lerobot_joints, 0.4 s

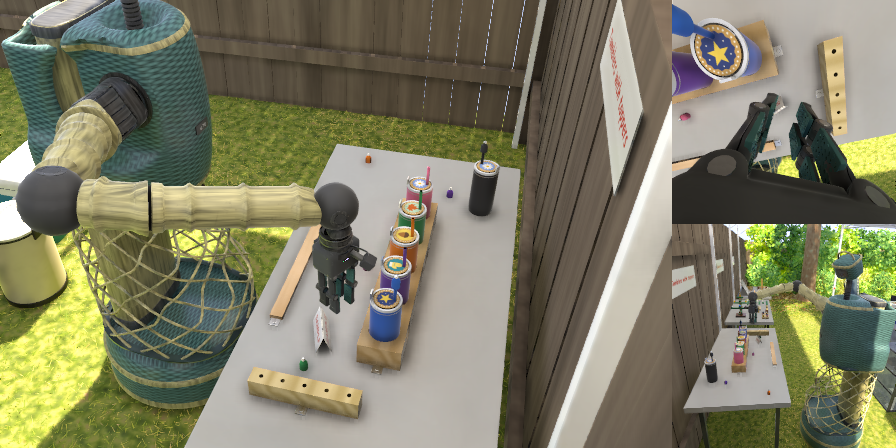R joints 121 60 55 99 103 80 -120, 744 -432 198, 1 0 -100, -45 -89 0, 28. Torso joints 562. Base. Camera 1065 -1313 1147, -27 73 -63, 94 34 -1
{"j1.pos": 121.5, "j2.pos": 60.3, "j3.pos": 54.6, "j4.pos": 99.1, "j5.pos": 103.2, "j6.pos": 80.2, "j7.pos": -120.2, "grip.pos": 25, "t1.pos": 562.1, "forward.pos": 0.0, "left.pos": 0.0, "turn_left.pos": 0.0}

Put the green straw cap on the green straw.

{"j1.pos": 119.0, "j2.pos": 66.7, "j3.pos": 49.4, "j4.pos": 105.6, "j5.pos": 97.0, "j6.pos": 73.6, "j7.pos": -101.5, "grip.pos": 25, "t1.pos": 562.2, "forward.pos": -0.1, "left.pos": 0.0, "turn_left.pos": 0.0}
